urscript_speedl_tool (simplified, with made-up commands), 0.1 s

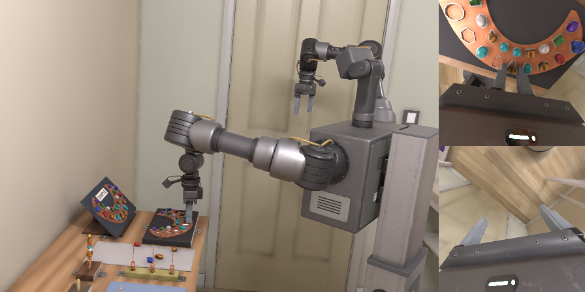R 387 285 1952, 0 100 0, -62 0 -78, 110. L -66 631 1498, 0 100 0, -10 0 99, 21. Base. Camera 670, 2 23 97, 100 -7 0

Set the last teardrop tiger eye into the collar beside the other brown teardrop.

right: speedl(in_tool([0.000, 0.000, 0.000, 0.00, 0.00, 0.00]), a=5)
right: rq_move(0)
left: speedl(in_tool([0.003, -0.020, -0.058, 0.00, 0.00, 0.00]), a=5)
left: rq_move(197)
set_base([0.000, 0.000, 0.00])
